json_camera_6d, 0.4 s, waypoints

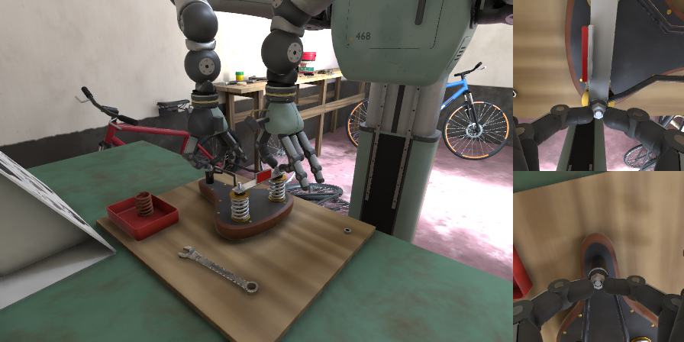R -115 -10 721, 0 92 40, 74 -26 62, 7, tips 0 -13 128, 23 88 140, 0 11 130, -23 93 137. L 46 -4 633, 0 91 41, -69 -30 66, 8, tips 0 13 128, 23 -91 138, 0 -12 130, -23 -91 138. Base. Camera 368, 0 -92 -40
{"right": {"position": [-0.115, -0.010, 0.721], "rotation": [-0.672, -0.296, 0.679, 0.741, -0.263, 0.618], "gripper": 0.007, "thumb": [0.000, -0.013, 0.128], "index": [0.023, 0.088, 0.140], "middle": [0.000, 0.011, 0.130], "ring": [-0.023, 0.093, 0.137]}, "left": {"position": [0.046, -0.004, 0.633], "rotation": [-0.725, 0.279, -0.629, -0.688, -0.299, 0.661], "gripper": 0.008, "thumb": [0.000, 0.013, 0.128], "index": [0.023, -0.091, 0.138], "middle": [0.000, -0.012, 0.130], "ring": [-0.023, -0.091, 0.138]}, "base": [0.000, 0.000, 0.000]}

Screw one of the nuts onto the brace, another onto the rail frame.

{"right": {"position": [-0.115, -0.009, 0.722], "rotation": [-0.369, -0.371, 0.852, 0.929, -0.144, 0.340], "gripper": 0.000, "thumb": [0.000, -0.009, 0.126], "index": [0.023, 0.082, 0.143], "middle": [0.000, 0.005, 0.127], "ring": [-0.023, 0.091, 0.139]}, "left": {"position": [0.046, -0.003, 0.634], "rotation": [-0.999, 0.017, -0.035, -0.039, -0.411, 0.911], "gripper": 0.000, "thumb": [0.000, 0.012, 0.127], "index": [0.023, -0.091, 0.138], "middle": [0.000, -0.009, 0.129], "ring": [-0.023, -0.091, 0.138]}, "base": [0.000, 0.000, 0.000]}
